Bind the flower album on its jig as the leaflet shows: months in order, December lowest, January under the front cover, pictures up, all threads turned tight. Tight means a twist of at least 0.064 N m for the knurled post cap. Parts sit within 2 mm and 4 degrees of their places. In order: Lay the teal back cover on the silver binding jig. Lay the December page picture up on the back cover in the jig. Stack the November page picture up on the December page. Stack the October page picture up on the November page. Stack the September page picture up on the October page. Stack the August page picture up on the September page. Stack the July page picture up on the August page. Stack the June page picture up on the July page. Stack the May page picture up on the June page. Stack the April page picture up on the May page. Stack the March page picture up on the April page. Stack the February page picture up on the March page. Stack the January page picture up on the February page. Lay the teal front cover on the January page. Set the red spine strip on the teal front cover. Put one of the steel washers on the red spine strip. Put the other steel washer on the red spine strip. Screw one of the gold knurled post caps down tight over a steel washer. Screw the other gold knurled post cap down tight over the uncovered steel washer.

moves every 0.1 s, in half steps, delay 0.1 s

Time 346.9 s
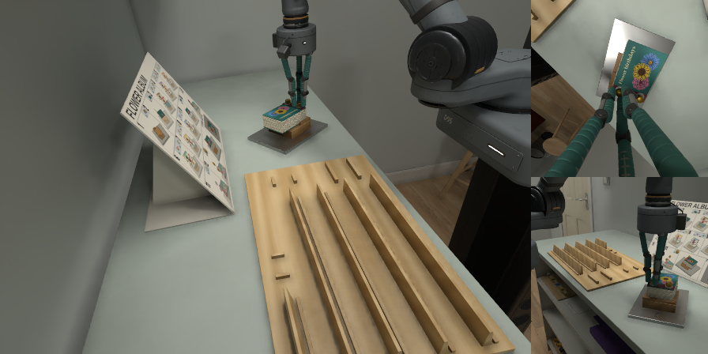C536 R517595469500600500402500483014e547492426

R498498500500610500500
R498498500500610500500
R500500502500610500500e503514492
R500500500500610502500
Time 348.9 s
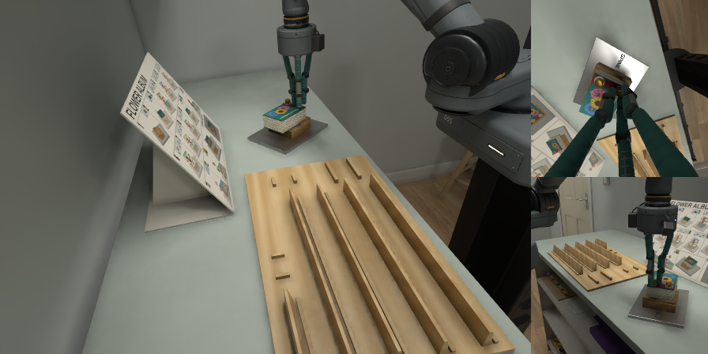C536 R517595469500600500591500542014e548497423

R500498500502514502500
R502500500502506502500e514548486
hold
hold
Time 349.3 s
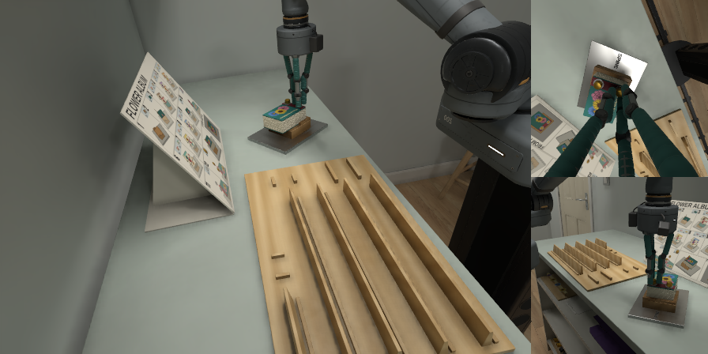C536 R517595469500600500595500532014e550506421

R498500502500500500510
R498498500500500500508
hold
hold
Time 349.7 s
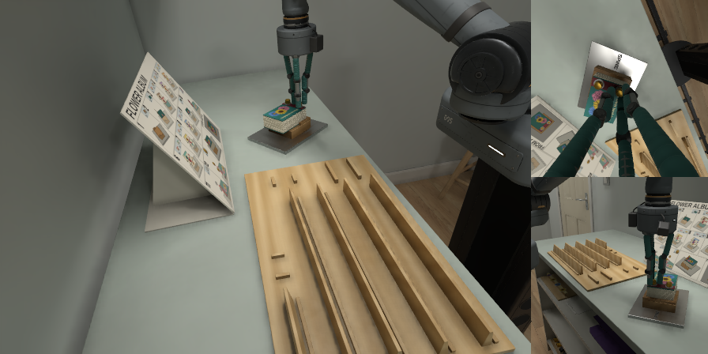C536 R517594469500600500595500532021e550507420

hold
R500502500500472500500
R500500500500426500500
R500500500500398500500
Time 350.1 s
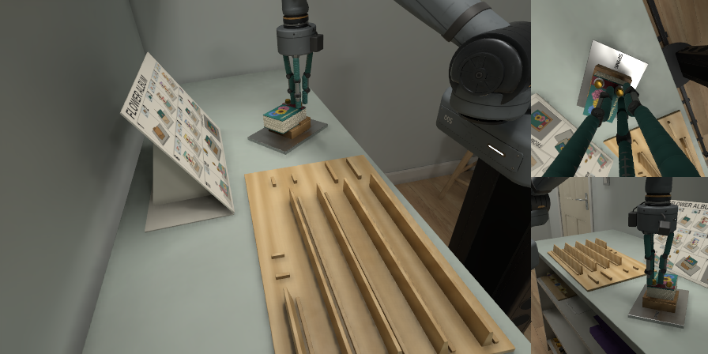C536 R517595469500600500589500546022e550507420

R500500500500392500500
R500500502500390500500
R500500502500390500500
R502500500500390498500
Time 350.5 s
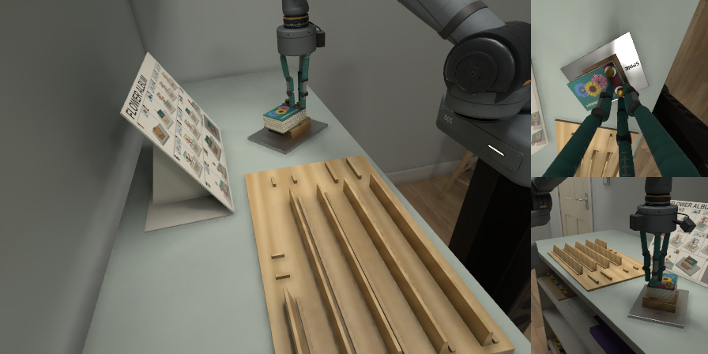C536 R517594469500600500526500596022e549504421

R500500500500390500500
R500500500500390500500e500500502
R500500500500390500500
R500500498500390500500
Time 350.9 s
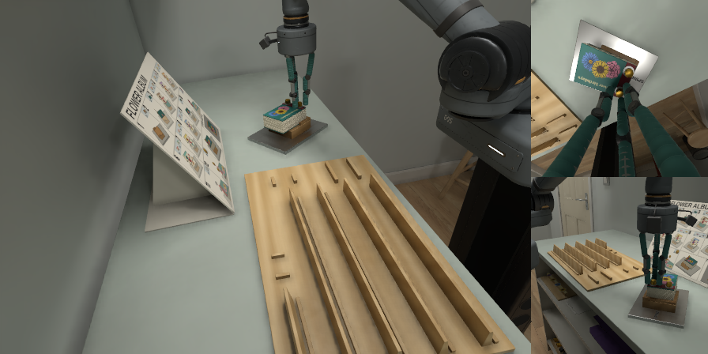C536 R517594469500600500455500589022e549503421

R500500500500390500500
R500500500500390500500
R500500500500390500500
R500500500500390500500
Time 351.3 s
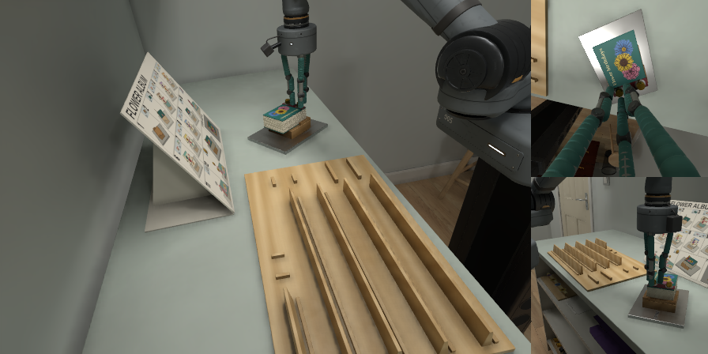C536 R517595469500600500404500527022e549501422

R500500500500390498500
R500500500500390498500e498498500
R500500500500390500500
R502500500500390500500
